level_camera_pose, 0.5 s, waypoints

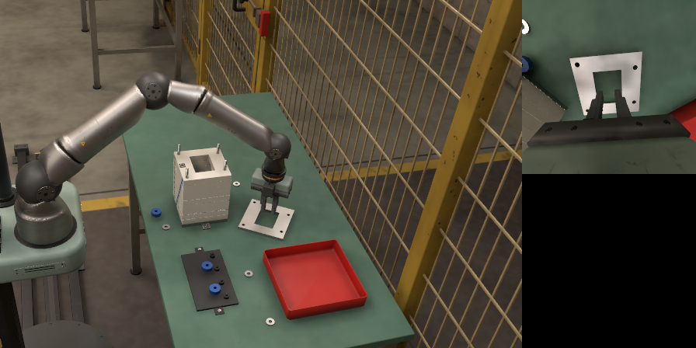R 141 1232 1434, 0 100 0, 96 0 -29, 21. Base. Camera 1281, 6 61 79, 100 -10 0
R535808608500600500596500471021 B500500500

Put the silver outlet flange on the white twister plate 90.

R535812608500600500596500471021
